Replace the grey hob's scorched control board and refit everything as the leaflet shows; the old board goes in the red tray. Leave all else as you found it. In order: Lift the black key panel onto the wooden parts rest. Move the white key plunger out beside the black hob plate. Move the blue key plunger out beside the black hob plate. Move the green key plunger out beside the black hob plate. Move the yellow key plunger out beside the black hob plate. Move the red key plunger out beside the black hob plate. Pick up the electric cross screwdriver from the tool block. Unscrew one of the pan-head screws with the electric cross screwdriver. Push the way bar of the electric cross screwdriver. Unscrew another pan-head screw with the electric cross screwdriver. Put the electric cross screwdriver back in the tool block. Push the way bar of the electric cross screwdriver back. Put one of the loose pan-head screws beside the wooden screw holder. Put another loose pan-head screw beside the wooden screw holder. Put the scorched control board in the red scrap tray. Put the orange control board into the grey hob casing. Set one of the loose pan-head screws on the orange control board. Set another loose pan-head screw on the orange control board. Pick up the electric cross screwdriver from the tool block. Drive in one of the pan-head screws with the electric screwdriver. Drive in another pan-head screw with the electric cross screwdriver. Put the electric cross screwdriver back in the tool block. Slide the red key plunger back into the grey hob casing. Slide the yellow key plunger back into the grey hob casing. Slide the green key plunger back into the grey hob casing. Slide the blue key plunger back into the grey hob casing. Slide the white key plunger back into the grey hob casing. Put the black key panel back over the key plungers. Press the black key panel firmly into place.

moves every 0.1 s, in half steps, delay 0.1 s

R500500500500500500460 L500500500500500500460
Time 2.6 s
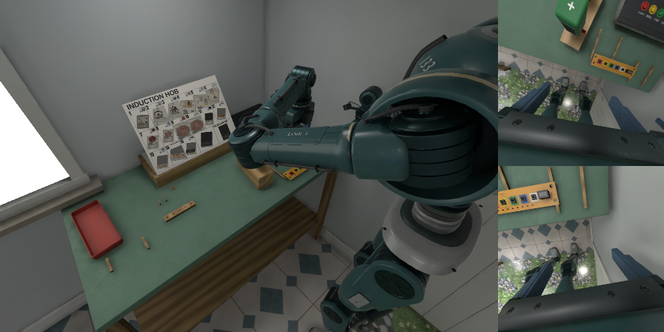C543 R605658442500600499573501568110e656629394 L537627417500600500573499568110e498583353

R493500505502502502460 L498498502502504500460
R483502516507506505460 L497496507506508499460
R465504529514514510460 L493494516514516497460
R444504546523520514460 L486490523520526498460
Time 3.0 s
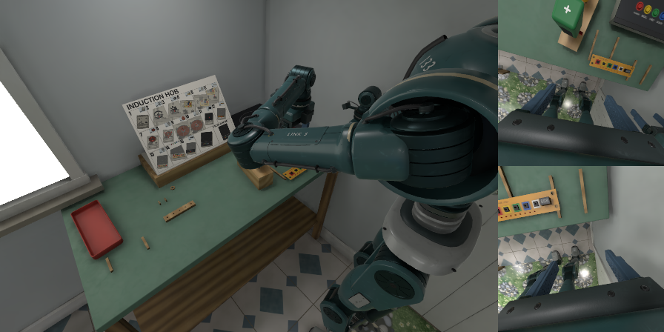C543 R602658445497600503575500566083e655630394 L537627418501600504576497565087e498582352

R430500558530524519460 L483488526526532499460
R425494563533524522460 L479488528531534500460
R421486564531522525460 L481488528531534502466
R419480565534520526460 L481490528531532504500
